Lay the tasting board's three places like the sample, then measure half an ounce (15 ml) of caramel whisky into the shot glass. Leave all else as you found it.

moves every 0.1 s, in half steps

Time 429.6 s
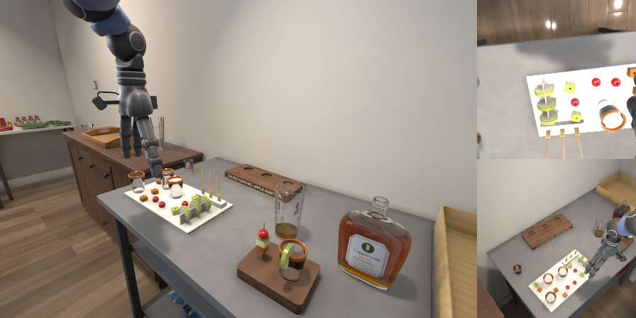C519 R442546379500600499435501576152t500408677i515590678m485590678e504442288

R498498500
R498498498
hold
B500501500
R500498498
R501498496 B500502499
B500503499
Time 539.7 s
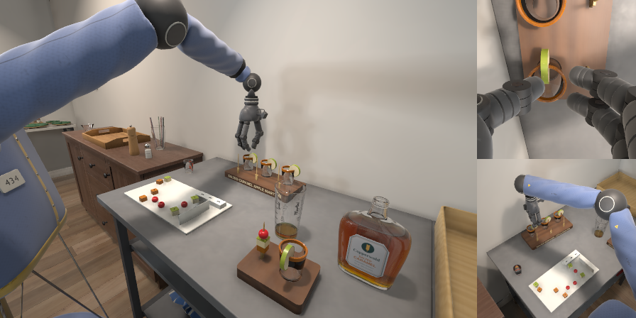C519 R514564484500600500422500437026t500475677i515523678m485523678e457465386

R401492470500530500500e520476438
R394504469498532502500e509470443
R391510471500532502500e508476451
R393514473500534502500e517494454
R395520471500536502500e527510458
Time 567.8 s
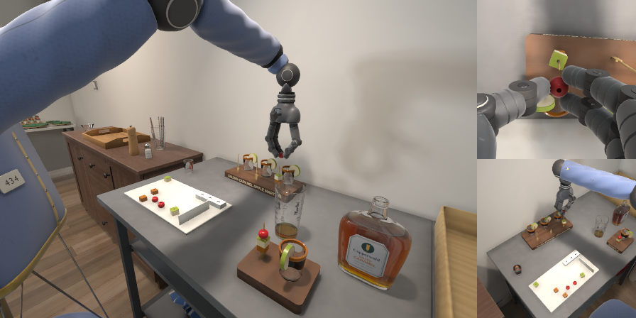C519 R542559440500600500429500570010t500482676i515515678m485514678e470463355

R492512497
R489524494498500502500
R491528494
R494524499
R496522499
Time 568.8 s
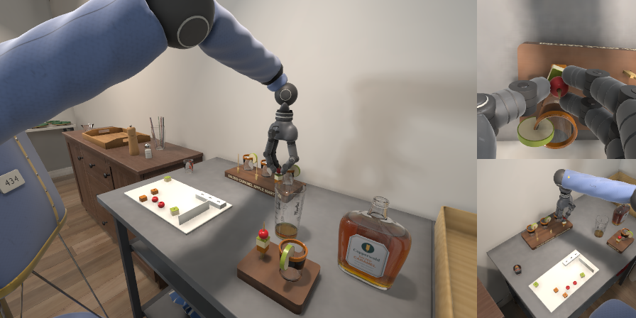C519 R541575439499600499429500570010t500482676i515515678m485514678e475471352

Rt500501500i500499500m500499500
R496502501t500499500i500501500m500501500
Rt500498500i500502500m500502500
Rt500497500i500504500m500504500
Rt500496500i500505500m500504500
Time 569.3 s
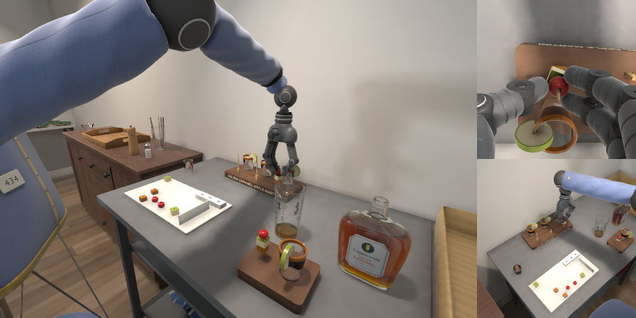C519 R541576439499600499429500570016t500480676i515518678m485517678e475472351

Rt500496500i500506500m500506500
hold
hold
Rt500499500
Rm500501500
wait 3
R498496500
hold
R498496500
hold
hold
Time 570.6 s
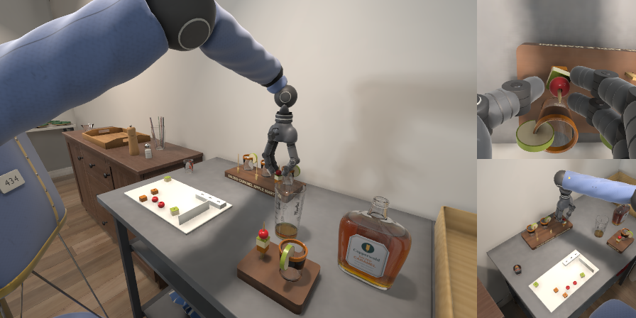C519 R541576439499600499429500570025t500476676i515523678m485523678e475471351

R498472502
R494448501t500497500i500502500m500502500e484476512
R478438501e479466503
R456448499t500498500i500502500m500502500
R428476497
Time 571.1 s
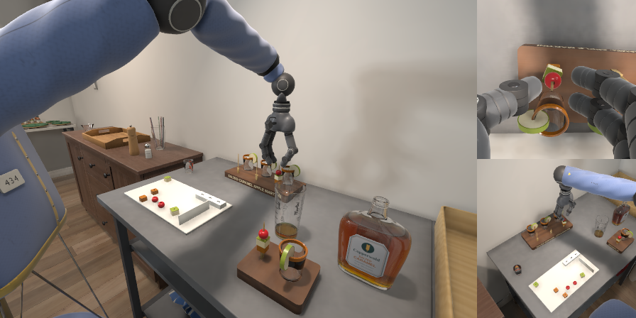C519 R537566439499600500429500570029t500473676i515525678m485525678e472464349

R405498497
R395514496500498500500
R393514497e503494456
R393514499e491480468
R391512499e483472477
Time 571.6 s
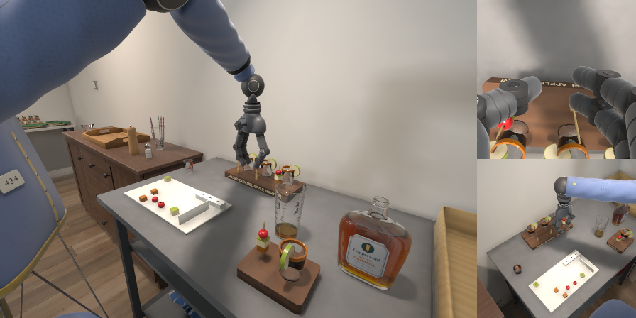C519 R511568438500600500428501570030t500473676i515525678m485525678e471460337

R391514497500498502500e489482478
R393514495e499494478
R393516495e505502481
R393516497500498502500e504504486
R393516497e504506490
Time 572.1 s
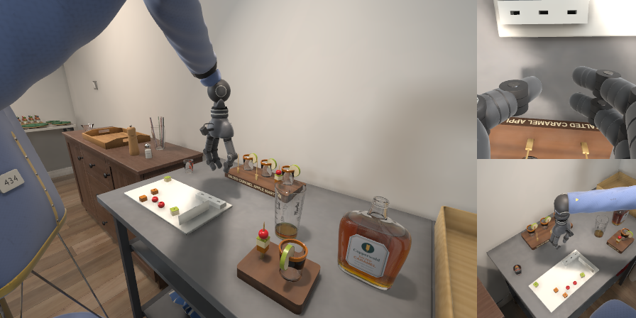C519 R483572437501600500428501569030t500473676i515525678m485525678e469456331

R391514497e503504494
R393514497e504504499
R393514497500498502500e503504505
R393516497e503504509
R393516497e502504514
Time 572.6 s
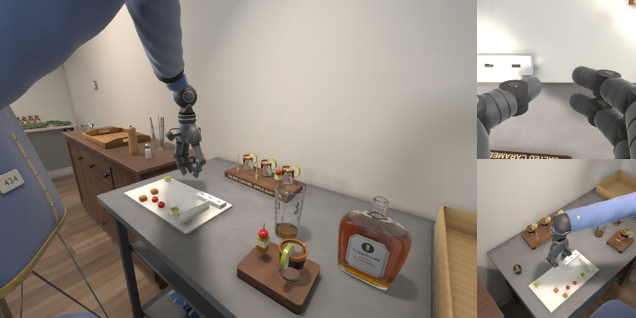C519 R456577436501600500427501568030t500473676i515525678m485525678e468456332

R393516497500498502500e503506519
R393514497e500504524
R397514498e500504528
R405512497e500504528
R425510498500498502500e500504524
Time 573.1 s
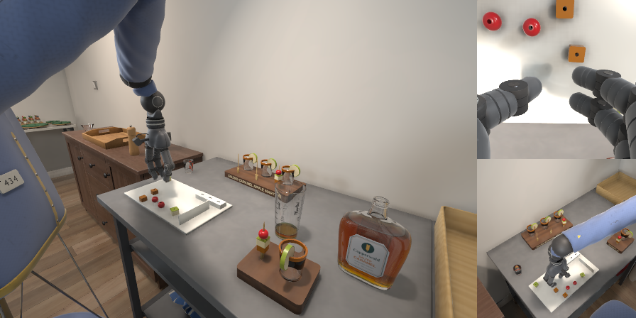C519 R429581435501600500426501567030t500473676i515525678m485525678e467455340

R452506498e502504514
R478502501e503504505
R492500501
R498498502500500502500
hold
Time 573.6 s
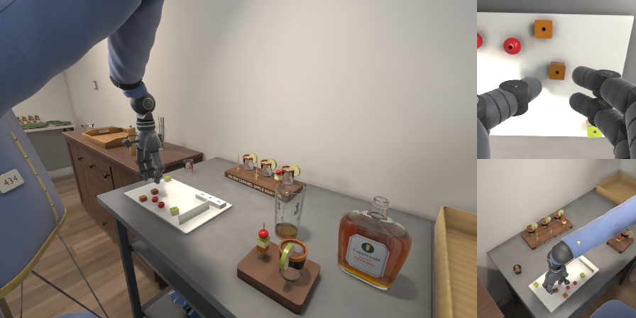C519 R423582434500600500426500567030t500473676i515525678m485525678e467455342

R498502502
R498522500500502500500
R496542499
R496548499
R498540502e514524514
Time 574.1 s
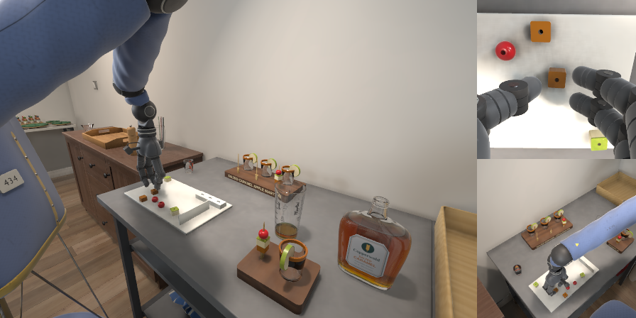C519 R423589434500600500426500568030t500473676i515525678m485525678e470460345

R498530502
R498522502
R498510500
R498502500
hold
